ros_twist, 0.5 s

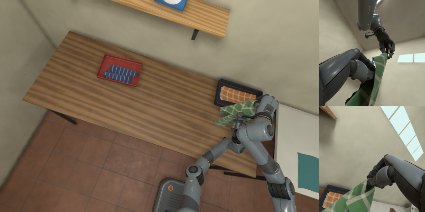R 726 38 487, 56 -19 -81, 77 -25 59, 0, tips 16 36 125, 24 49 124, 6 48 125, -14 42 56. L 683 17 345, 90 10 42, 38 -66 -65, 0, tips 17 -38 125, 24 -52 125, 6 -51 125, -13 -42 57. Base. Camera 290 490 1146, 35 0 -94, 30 -95 11

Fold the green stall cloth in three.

right_twist: {linear: {x: -0.012, y: -0.023, z: -0.004}, angular: {x: 0.05, y: -0.08, z: 0.15}}
right_gripper: {position: 0.000}
right_thumb: {thumb_x: 0.000, thumb_y: 0.000, thumb_z: 0.000}
right_index: {index_x: 0.000, index_y: 0.000, index_z: 0.000}
right_middle: {middle_x: 0.000, middle_y: 0.000, middle_z: 0.000}
right_ring: {ring_x: 0.000, ring_y: 0.000, ring_z: 0.000}
left_twist: {linear: {x: -0.013, y: 0.061, z: 0.012}, angular: {x: 0.21, y: 0.31, z: -0.14}}
left_gripper: {position: 0.000}
left_thumb: {thumb_x: 0.000, thumb_y: 0.000, thumb_z: 0.000}
left_index: {index_x: 0.000, index_y: 0.000, index_z: 0.000}
left_middle: {middle_x: 0.000, middle_y: 0.000, middle_z: 0.000}
left_ring: {ring_x: 0.000, ring_y: 0.000, ring_z: 0.000}
cmd_vel: {linear: {x: 0.000, y: 0.000}, angular: {z: 0.000}}
